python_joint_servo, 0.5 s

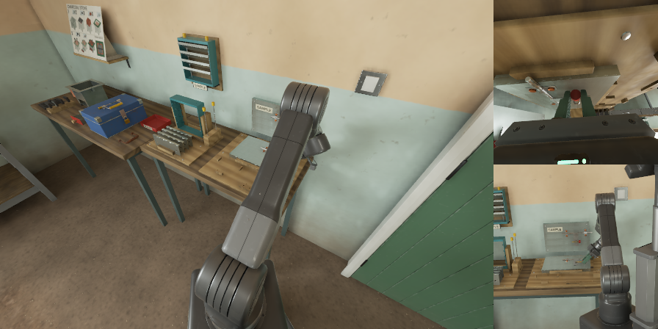R joints 36 63 59 50 66 68, 632 -274 39, 44 55 -71, -78 63 0, 19. Torso joints 482. Base. Camera -85 -13 698, 73 -10 -68, -13 -99 0
arm.servo_j([0.629, 1.095, 1.026, 0.876, 1.156, 1.192])
arm.gripper.move(0.019)
torso.move(0.482)
base.move(0.000, 0.000, 0.000)

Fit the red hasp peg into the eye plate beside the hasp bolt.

arm.servo_j([0.593, 1.095, 1.022, 0.886, 1.136, 1.216])
arm.gripper.move(0.000)
